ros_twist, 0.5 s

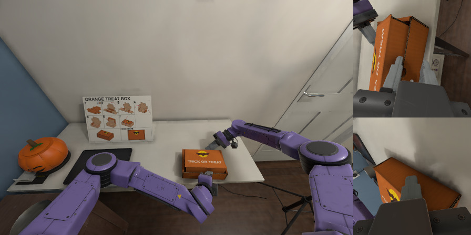R 548 -206 47, -20 76 -62, -4 -64 -77, 0. L 375 -167 69, 62 -44 -65, -70 5 -71, 35. Base. Camera 135 -3 647, 76 -3 -64, -4 -100 0

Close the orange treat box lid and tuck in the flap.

right_twist: {linear: {x: 0.000, y: 0.000, z: 0.000}, angular: {x: 0.00, y: 0.00, z: 0.00}}
right_gripper: {position: 0.000}
left_twist: {linear: {x: -0.013, y: -0.003, z: 0.028}, angular: {x: 0.00, y: 0.08, z: 0.00}}
left_gripper: {position: 0.000}
cmd_vel: {linear: {x: 0.000, y: 0.000}, angular: {z: 0.000}}
